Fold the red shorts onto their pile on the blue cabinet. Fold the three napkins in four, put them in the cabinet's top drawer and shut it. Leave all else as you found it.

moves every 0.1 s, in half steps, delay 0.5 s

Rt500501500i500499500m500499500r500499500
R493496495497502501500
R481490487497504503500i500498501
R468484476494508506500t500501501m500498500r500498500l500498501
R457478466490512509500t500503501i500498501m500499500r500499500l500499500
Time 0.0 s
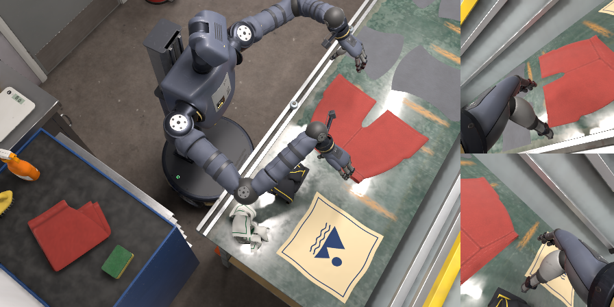C568 R588851385500600500587500452096t515488623i521606624m504606625r487607622l472604602e505833354 L608840488500600500413500549096t515512623i521394624m504394625r487393622l472396602e563838561

R447472458488516511500t500506502i500497501r500496500l500497502e477462475
R440468453487516512500t500511502i500495501m500499500r500495500l500496502e465436466 Le500502500
R437468450486516514500t500504500i500497500m500496500r500497500l500499501e457418466
R437468450486518514500t500501499i500497499m500495500r500496500l500499501e455418471
R435468450485518514500t500499499i500497499m500495500r500496500e454416480
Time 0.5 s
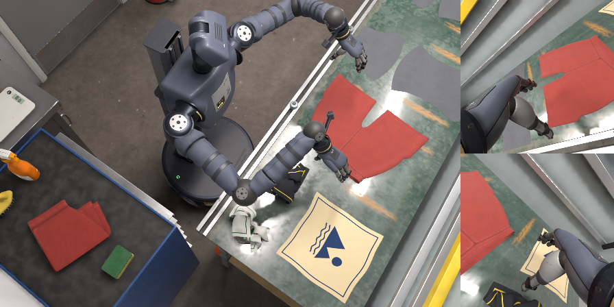C568 R583848381496600496585501448096t515489623i521604625m504605625r488605622l472603603e504832352 L608840488500600500413500549096t515512623i521394624m504394625r487393622l472396602e563838561

R437468450485518514500t500502500i500496500m500495500r500495500l500498501e452418485
R437468450487518512500t500504500i500496500m500495500r500496500l500498501e447424488
R437466450487518512500t500504500i500496500m500495500r500496500l500497501e449426495
R435466450486518514500t500504500i500496500m500495500r500496500l501493503e449426501
R437468450486518514500t500505500i500497500m500498500r500494500l501492503e449428507
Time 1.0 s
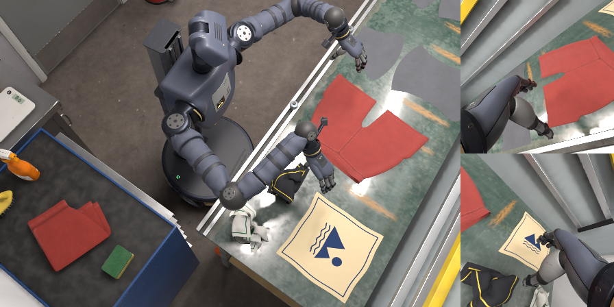C568 R566840368484598485575503434088t515497624i521598625m504600625r488599622l472601604e495815344 L608840487500600500413500549096t515512623i521394624m504394625r488393622l472396602e563838561

R437468450486518514500t500517500i500491501m500495500e447432511
R437468450485516514500t500504500i500497500m500498500r500495500l500496502e450436514
R438468448485516514500t500514500i500491500m500494500l500497501e451438519
R438468448485518514500t500497500i500499500r500497500l500497501e452440523
R437468450487518512500t500499500i500497500m500495500r500497500l500496500e455456518
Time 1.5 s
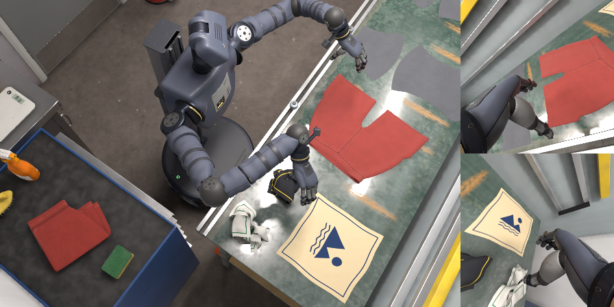C568 R548831353469592477563502422076t515501624i521592625m504593625r488592622l472595607e480795342 L608840487500600500413500549096t515512623i521394624m504394625r487393622l472396602e563838561

R437468450487518512500t500501499i500498500m500499500r500495500l500496500e461478508
R441472452485516514500t501514498i500492499m500497499e466492499
R446474454487514512500t500502500i500497500m500496500r500497500l500497500e472496496
R456478463490512509500m500495500r500498500
R467484473491510507500
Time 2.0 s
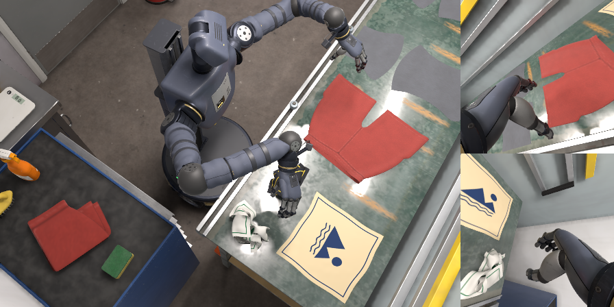C568 R530822339454584471549497413057t515513625i521584626m504587625r488586622l473588609e466777346 L608840487500600500413500549096t515512623i521394624m504394625r487393622l472396602e563838561

R480490484494506504500
Re496494505
hold
hold
hold
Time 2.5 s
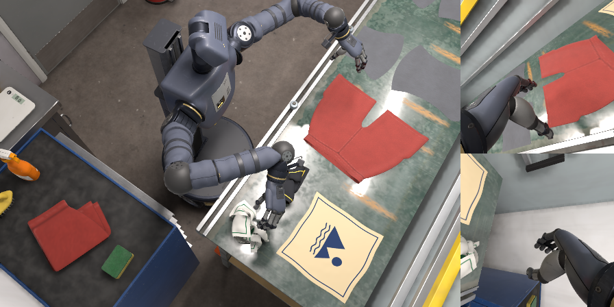C568 R516815328443576470538493408050t515516624i521579625m504582625r488582622l473583609e457774346 L608840487500600500413500549096t515512623i521394624m504394625r487393622l472396602e563838561

B505500498
B518500493
B533500487
B545499482
B551499479
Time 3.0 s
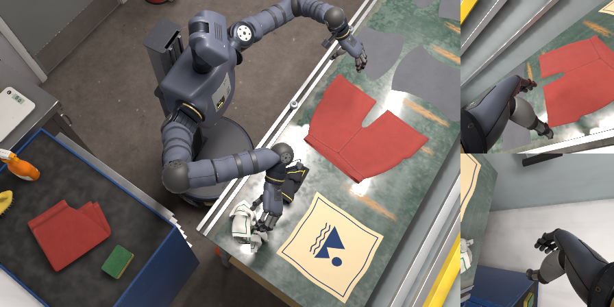C568 R514814326440574470536491407052t515514625i521580626m504581625r488581622l473583609e455773346 L608840488500600500413500549096t515512623i521394624m504394625r487393622l472396602e563838561

R501502496 B549499481
B540499485
B526500490
hold
hold
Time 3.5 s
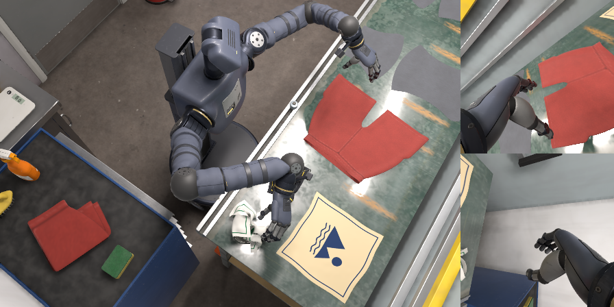C568 R521814316439574472532491406052t515514625i521580626m504581625r488581622l473583609e462773340 L622840473500600500415500552096t515512623i521394624m504394625r487393622l472396602e577838551

hold
hold
hold
hold
hold
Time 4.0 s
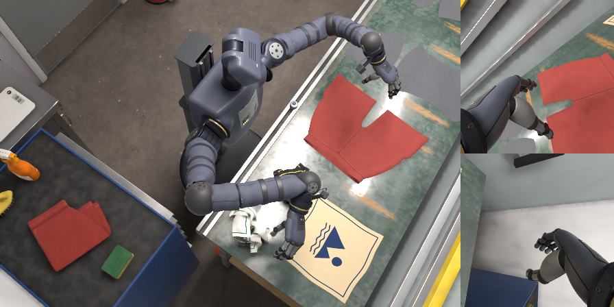C568 R528814306438574475528492404052t515514625i521580626m504581625r488581622l473583609e471773331 L636841459499600500417499556096t515512623i521394624m504394625r487393622l472396602e597838536

hold
hold
hold
R512508508503498499500 L508504496t500499500i500501500m500501500r500501500
R522514521504496495500i500499500 L513508492500502500500i500501500m500501500r500503500l500502501
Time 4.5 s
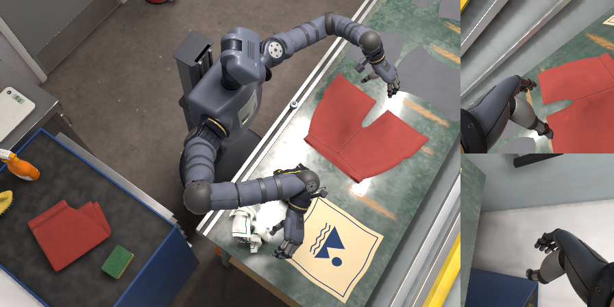C568 R528814306438574475528491404052t515514625i521580626m504581625r488581622l473583609e471774331 L635840459500600500417500556096t515512623i521394624m504394625r487393622l472396602e596838536

R535522534505492493500i500500499m500499500 L521514488t500491502i500505501m500503500
R547530542507490492500i500499500m500500501r500499500l500499500 L529518485500504500500t500497501i500503501m500504500r500504500l500502501
R555534549510490491500t500501500m500499500 L535522480500504500500t500498501m500504500l500502501
R560538553510488489500e545500510 L537522479500504500500t500499500i500503500m500504500r500504500l500501501
R563540556510488489500t500505500i500497500m500498500e547500510 L537522479500504500500t500495501i500503501m500501500l500503502
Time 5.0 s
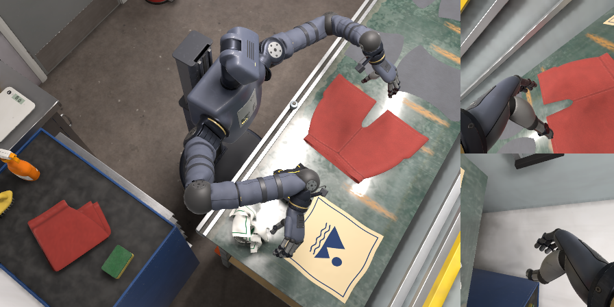C568 R529815308439575475529492405052t515514625i521580626m504581625r488581622l473583609e472774331 L636841459500600500417500556096t515511623i521395624m504394625r488394622l472396602e596838536

R560538557510488489500t500501500i500499500m500499500r500499500e548504508 L537522479500504500500t500485502i500507501m500502500r500504500l500504502
R561538555510488489500e546508508 L538522477499504497500t500498500i500501500r500503500l500502501
R561540555510488489500m500499500l500499500e547510510 L538524477499504497500t500488502i500507501m500505501r500505500l500504502
R561540555510488489500e547512510 L538524477500506500500t500505498i500499499m500503500r500503500l501500500
R563540556511486487500t500501500r500499500e547514510 L540522478t500501499i500502499m500505500r500505500l500502501
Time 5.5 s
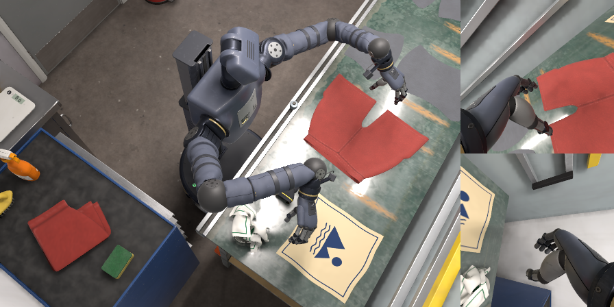C568 R543824320448582475538496408050t515514625i521579626m504580625r488580622l473582609e481774332 L644846454499600500419499559092t515507625i521400626m504399625r488399622l472399604e599841531

R561540555511486487500t500501500e547514512 L537522479501504498500t500505498i500500499m500504500r500503500l500503501
R561540555510488489500i500499500l500499500 L537522479501504498500t500499499i500503500m500505500r500505500l500504502
R561540555510488489500 L537522479498504499500t500497500i500505500m500505500r500503500l500504502
R562540554509488486500t500501500r500499500 L538524477498504499500t500496500m500505500r500504500l500503501
R562540554509488486500m500499500 L538522477501504498500t500495500i500504500m500504500
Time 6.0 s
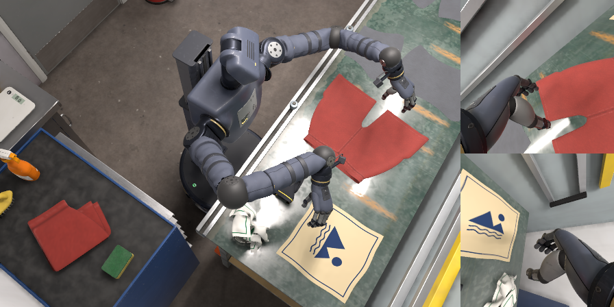C568 R559834334458588477547500412048t515515625i521578626m504578625r488579622l473581609e495776335 L654852449499600500422499562076t515496626i521406626m504403626r488405622l472403606e602845524

R561540555510486489500i500499500l500499500e546520520 L538522477501506498500t500493500m500502500r500504500l500503501
R561540555510486489500e545522522 L537522479t501479499i500511500m500506499
R561538555510488489500t500501500r500499500e543526522 L537522479500504500500t500496500i500504500m500505500r500505500l500502500
R561540555510488489500m500499500e543530522 L537522479500504500500t500499500i500504500m500505500l500501499
R562540554509488486500i500499500l500499500e541530523 L538524477499504497500t499498500i500502500m500503500r500505500l500504499
